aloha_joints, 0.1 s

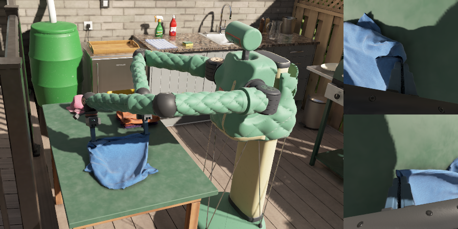R joints 87 56 -99 131 -95 60 -105, 577 -123 879, 3 39 -92, 0 92 39, 3. L joints 95 1 -109 67 -90 94 -116, 875 -126 881, 3 38 -92, -1 -92 -39, 3. Torso joints 620. Base. Camera 1232 1521 1856, -40 -81 -44, -91 41 7
[1.658, 0.015, -1.898, 1.170, -1.564, 1.645, -2.020, 0.02, 1.514, 0.978, -1.719, 2.285, -1.651, 1.048, -1.839, 0.03, 0.620, 0.000, 0.000, 0.000]

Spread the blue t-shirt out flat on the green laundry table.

[1.619, -0.059, -1.915, 1.079, -1.571, 1.653, -2.024, 0.01, 1.480, 1.037, -1.744, 2.270, -1.648, 1.009, -1.928, 0.06, 0.620, 0.000, 0.000, 0.000]
